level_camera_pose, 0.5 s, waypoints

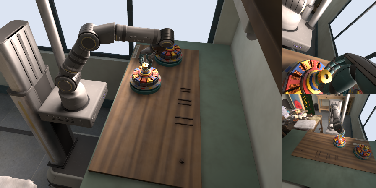R 24 625 856, 0 100 0, -67 0 74, 29, tips 12 19 104, 20 61 105, 5 60 106. Base. Camera 765, 0 69 72, 100 0 0
R506656464500600500433500574029t500500500i500500500m500500500 B500500500

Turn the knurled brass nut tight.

R506656464500600500414500551012t501509498i499494499m500494498
